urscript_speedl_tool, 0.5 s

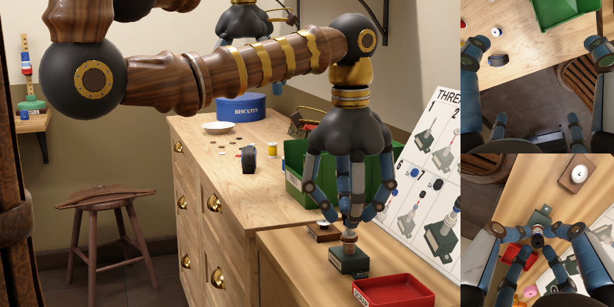R 185 346 919, 0 100 0, 100 0 -1, 35, tips 0 -27 179, 28 0 179, 0 27 179, -27 0 179. L 30 186 1362, 0 100 0, 60 0 -80, 195, tips 0 110 179, 110 0 179, 0 -110 179, -110 0 179. Camera 444, -1 25 97, 100 4 0

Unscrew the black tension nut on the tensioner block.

speedl(in_tool([0.001, 0.001, 0.000, 0.00, 0.00, 1.87]), a=5) # right
rq_move(210) # right
set_thumb([0.000, 0.000, 0.000]) # right
set_index([0.000, 0.000, 0.000]) # right
set_middle([0.000, 0.000, 0.000]) # right
set_ring([0.000, 0.000, 0.000]) # right
speedl(in_tool([0.000, 0.000, 0.000, 0.00, 0.00, 0.00]), a=5) # left
rq_move(0) # left
set_thumb([0.000, 0.000, 0.000]) # left
set_index([0.000, 0.000, 0.000]) # left
set_middle([0.000, 0.000, 0.000]) # left
set_ring([0.000, 0.000, 0.000]) # left
